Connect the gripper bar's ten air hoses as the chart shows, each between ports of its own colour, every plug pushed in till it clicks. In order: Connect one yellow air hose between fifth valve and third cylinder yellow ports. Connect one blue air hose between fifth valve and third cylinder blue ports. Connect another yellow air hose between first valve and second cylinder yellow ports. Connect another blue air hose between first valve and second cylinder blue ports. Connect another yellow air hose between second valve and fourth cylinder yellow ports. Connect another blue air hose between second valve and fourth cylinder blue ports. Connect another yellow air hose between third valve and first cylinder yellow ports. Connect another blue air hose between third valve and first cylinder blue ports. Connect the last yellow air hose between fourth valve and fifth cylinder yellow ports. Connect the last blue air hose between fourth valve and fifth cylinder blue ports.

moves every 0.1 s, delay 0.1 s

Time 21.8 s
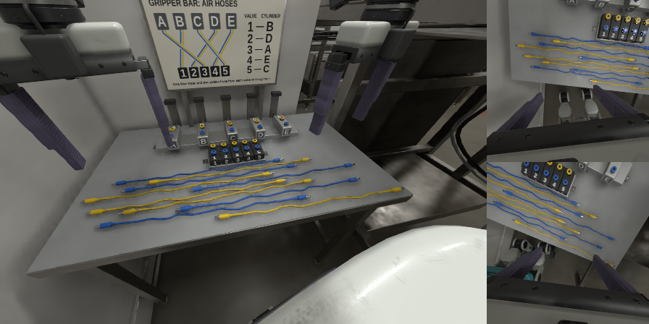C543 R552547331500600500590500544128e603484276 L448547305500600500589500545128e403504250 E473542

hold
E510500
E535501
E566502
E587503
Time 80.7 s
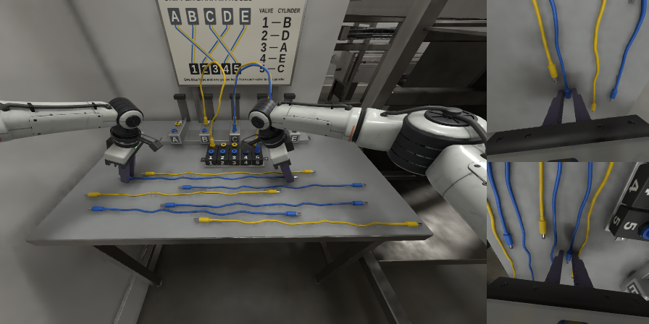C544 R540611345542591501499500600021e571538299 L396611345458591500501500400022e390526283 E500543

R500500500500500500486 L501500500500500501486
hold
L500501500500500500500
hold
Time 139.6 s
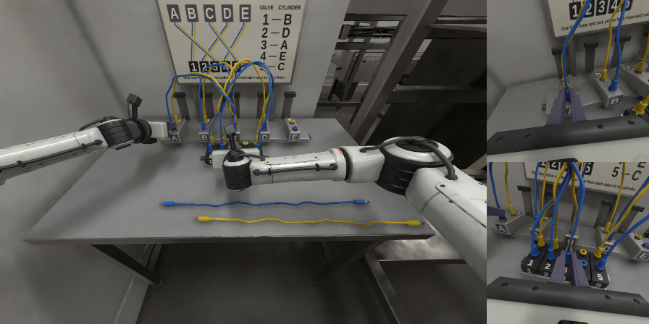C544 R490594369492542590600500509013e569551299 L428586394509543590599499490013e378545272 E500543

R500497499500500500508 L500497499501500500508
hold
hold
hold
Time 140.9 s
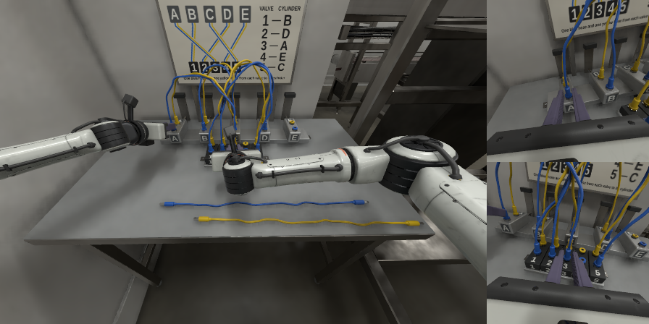C544 R491592364491543590599500510021e571550299 L428584389510543590599500489021e376543269 E500543

R528495467490490496500e543480490 L515495461489508503500
R537498469485487495500 L522497460485510504500
R544500471482484493500 L528500459481512506500
R546500472481482493500 L531500460480514506500
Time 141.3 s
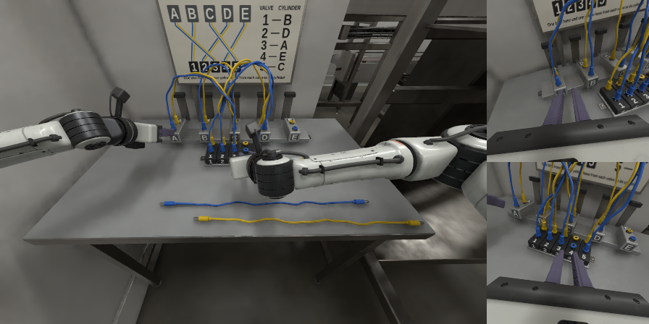C543 R503589350481556581597497524021e590542294 L434581372516556581598502479021e371537263 E500543

R547501472481482493500 L531501460480514506500
R547500473482483492500e543477460 L529503461481515507500
R547501473482484490500e533483465 L527504463482516509500
R547502474483484488500e523489472 L524505464483517511500
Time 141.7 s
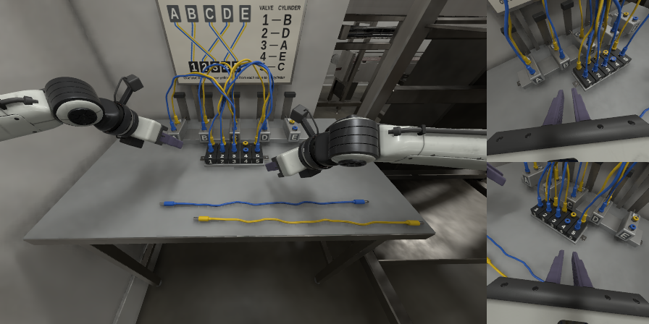C543 R526590336471580552585497552021e618531273 L448582352524581554590503456021e375529268 E500543

R548504474484484487500 L522507465484518512500
R548504474484484486500 L521509466484518512500
R549504473484485485500 L521509467485518512500
R549504474485485484500 L520509468486519513500
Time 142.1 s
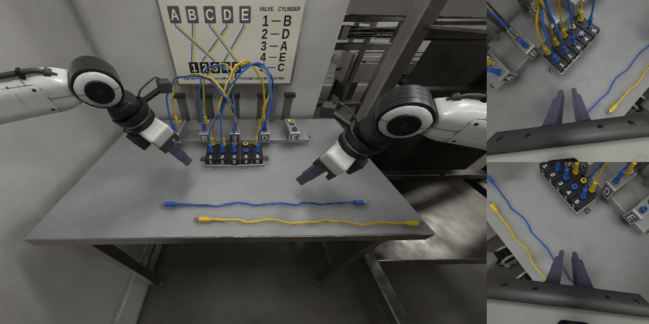C543 R547592324479595525569496572021e624530264 L457586337519595526573504432021e384525277 E500543

R549504475486484484500 L519509468486519514500
R550505477488483484500e503496493 L519509470488518514500e535489524
R551505479490483483500e504496492 L519510473490518515500e539489523
R552505482492482483500e505500491 L519510474492518516500
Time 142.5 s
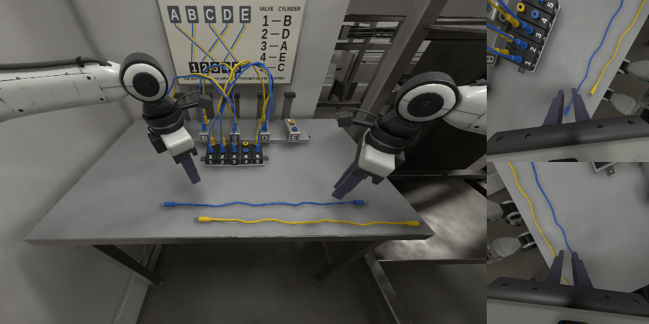C544 R569594314499600504548497587021e626528260 L466590323502600504550503413021e400520288 E500543

R552506484494481483500e506502489 L518511476494519517500
R552507485495481482500 L518512477495519517500
R550506486495481483500 L518511478495518517500
R545506487495483485500 L516510480495517515500
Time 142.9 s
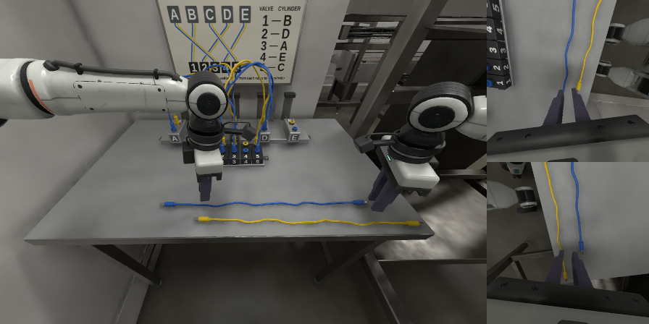C543 R592596306524597498521497598021e629531254 L474595312476597498522504403021e421519296 E500543

R539505489497486487500 L514509483496514513500
R527503492498490490500 L510506488497510509500
R516502495498493493500 L506503493498506505500
R507501498 L502502497500503502500
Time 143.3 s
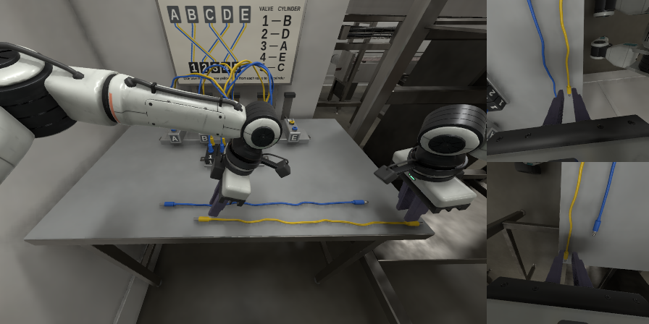C543 R605598302539592500502499600021e631533249 L479598306459591499503500400021e433520298 E500543

R502500499
L501500500500500500500
hold
hold
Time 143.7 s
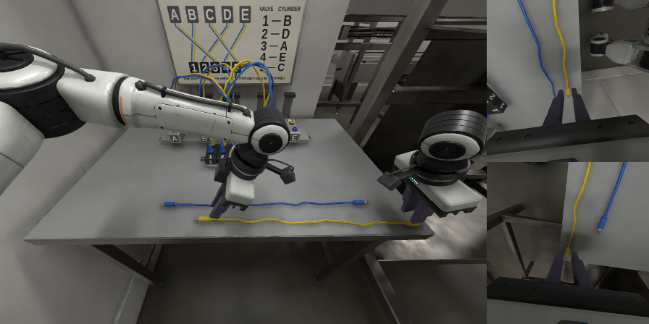C543 R608598302542591500499500600021e632533248 L480598305457591500501500400021e436520298 E500543

hold
R504504500 L495504500500501500500
R509509500500501500500 L490509500
R512513500500502500500 L486514500500502499500
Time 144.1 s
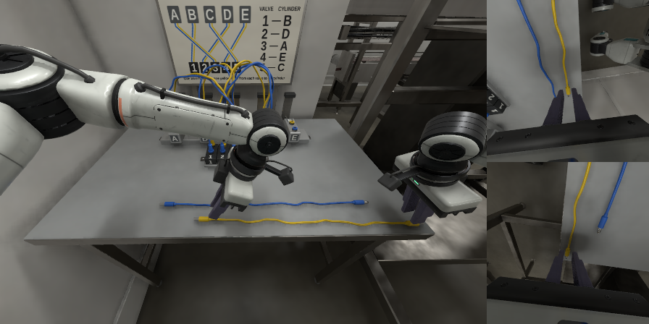C543 R609600302542591500500500600021e632534247 L478600305457590500500500400021e434521299 E500543

R514516500500502500500 L484517500500502499500
R512516500 L487517500
R508515500500501500500 L492515500500501500500
R505512500 L495512500e498502500
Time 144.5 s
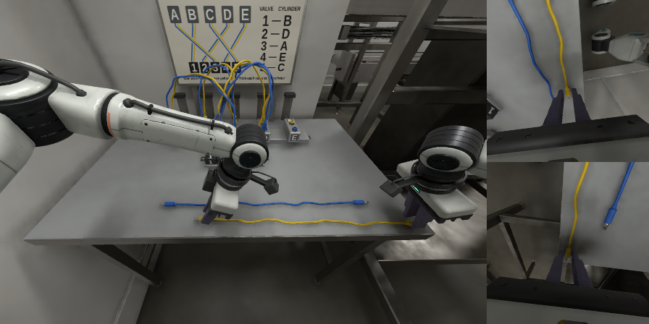C544 R614607302542591499502500600021e633536245 L472607305458591501498500400021e429524299 E500543

R503508500 L497508500
R502504500 L498503500
hold
hold
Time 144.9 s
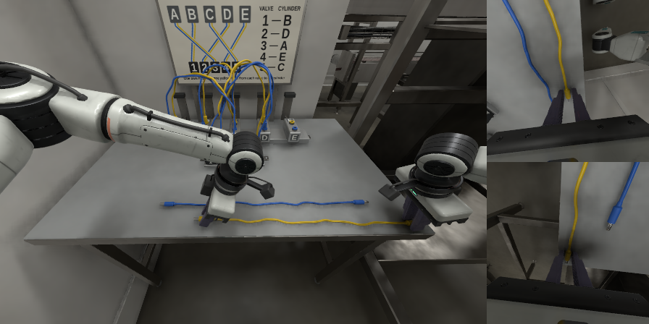C544 R615609302542591499503500600021e633536244 L471609305458591501497500400021e429524299 E500543

R500500500500500500487 L500500500500500500487
hold
hold
hold
hold
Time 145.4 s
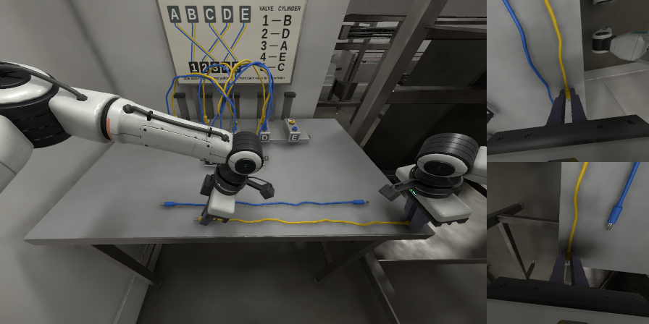C544 R615609302542591499503500600013e633536244 L471609305458591501497500400013e428524299 E500543

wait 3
R499495501501500501500 L501496501500500499500
R498489502501500504500 L501490502500499496500
R495483507501501508500 L499483505500498492500
R492479513501503511500 L497479509501496489500
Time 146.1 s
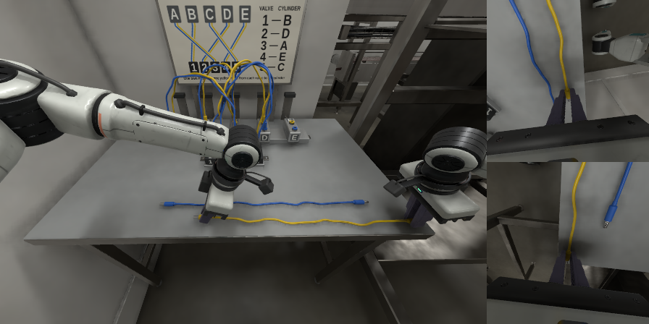C544 R615606302538593500503499600013e633536243 L471606306462593501498500400013e426523298 E500543

R486478522502506514500e498489505 L495477515503492486500
R480478529503508517500 L493478519504488483500
R476479535504509518500 L490480523504486481500
R474482539505510519500 L488482525505484481500
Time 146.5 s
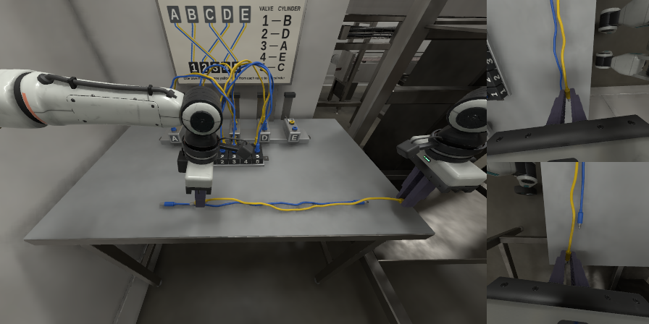C543 R606595315512599501515497599013e632532248 L468595314488599502516504401013e405520291 E500543

R473483541505510519500 L489483526505483481500
R473482540505510519500 L490483526506484481500
R473483540505511519500 L490483526506484482500
R475484539506512518500 L492484525506484482500e472507477
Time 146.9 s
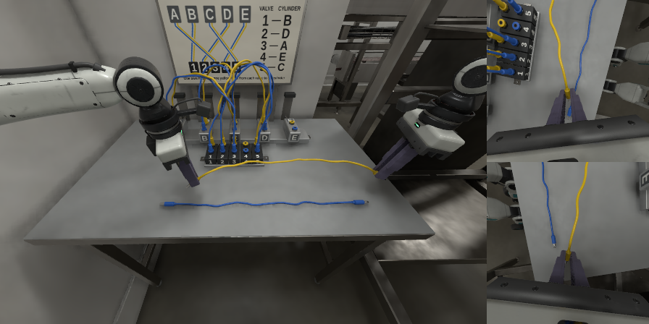C544 R596588331487599507530498595013e629530255 L464589325513599510539504408013e391523283 E500543

R478486536507514517500 L498486523507484483500e478505480
R481488533509516516500 L503488520509484486500
R484491530510518513500 L509490518510484488500
R487493528510520512500 L513492516510484489500
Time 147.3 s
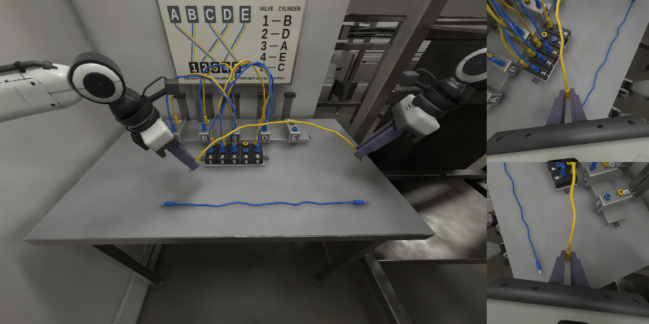C544 R586583347466591523551497586013e627531259 L464583335531591527561502421013e381526275 E500543

R487493527510521512500e505502491 L515493515511483489500
R488493527510521512500 L516493515511483489500
R487493528511520511500 L518493516512484490500
R486494530512520510500 L520494516513485490500
